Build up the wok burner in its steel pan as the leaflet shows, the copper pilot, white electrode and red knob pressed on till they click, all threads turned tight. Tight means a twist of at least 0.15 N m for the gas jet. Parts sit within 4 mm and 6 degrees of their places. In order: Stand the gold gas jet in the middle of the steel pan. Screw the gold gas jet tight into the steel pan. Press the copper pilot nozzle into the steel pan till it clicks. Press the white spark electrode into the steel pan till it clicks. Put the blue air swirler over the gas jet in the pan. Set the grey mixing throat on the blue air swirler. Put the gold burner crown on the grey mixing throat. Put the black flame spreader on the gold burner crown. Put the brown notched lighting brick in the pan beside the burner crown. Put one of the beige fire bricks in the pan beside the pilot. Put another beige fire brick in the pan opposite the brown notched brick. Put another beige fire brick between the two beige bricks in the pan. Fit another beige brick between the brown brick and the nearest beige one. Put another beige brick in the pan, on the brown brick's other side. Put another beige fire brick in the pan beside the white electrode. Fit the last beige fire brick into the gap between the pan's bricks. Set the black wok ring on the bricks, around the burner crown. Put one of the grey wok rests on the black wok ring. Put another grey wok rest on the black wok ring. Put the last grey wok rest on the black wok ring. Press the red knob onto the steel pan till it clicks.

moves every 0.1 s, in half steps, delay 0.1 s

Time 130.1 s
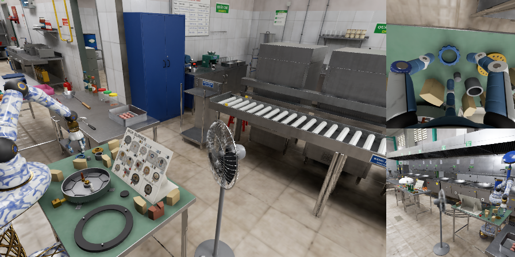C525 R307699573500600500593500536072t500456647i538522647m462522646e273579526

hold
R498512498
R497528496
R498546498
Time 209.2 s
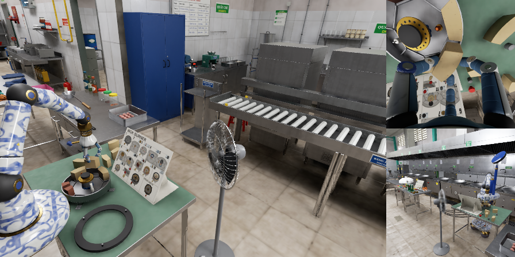C525 R355676518499600500496500600042t500466647i523513645m477513645e335564456

hold
hold
R497510505500500498500
R495524509499500496500
R497542506
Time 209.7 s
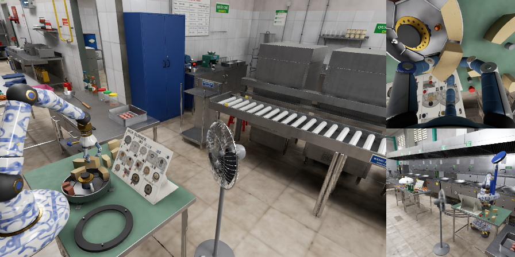C525 R355676519500600500496500600042t500466647i523513645m477513645e335564457

R500554502
R500554498
R500544500
R500530500
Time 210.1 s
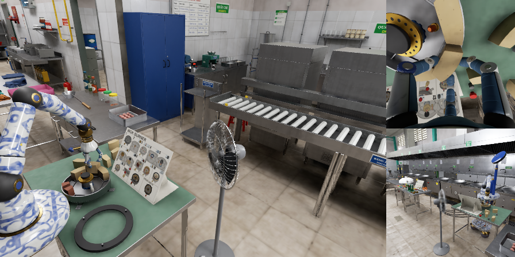C525 R355687520501600500496500600042t500466647i523513645m477513645e335569462

R500520498
R500508498
hold
hold
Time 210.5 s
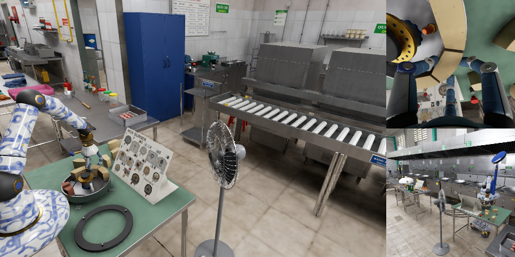C525 R355692520501600500496500600042t500466647i523513645m477513645e335572465

R500500500t500509497i499495499m501496499
R500498502t500503499i500498500m500498500
Rt500499500i501500500m499500500
Rt500499500i501500500m499500500
Rt500499500i502501500m498501500
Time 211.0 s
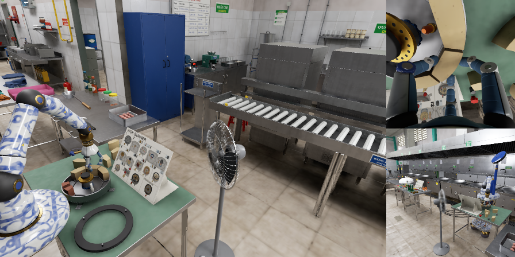C525 R355692520501600500496500600044t500465647i524513646m476514646e335572465

Rt500498500i502501500m497501500
Rt500497500i503501500m497501500
Rt500498500
Rt500501500i505503500m496502500
Rm496503501
R500498500i504502501
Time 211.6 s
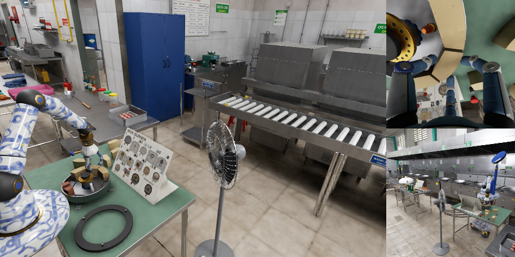C525 R355692520501600500496500600051t500462647i527515646m473515646e335572465

R500484500i502501501
R501466504500498500500m499501500e492488487
R503450520500496500500e492490489
R506446544500492500500t500498500i502502500m497501500
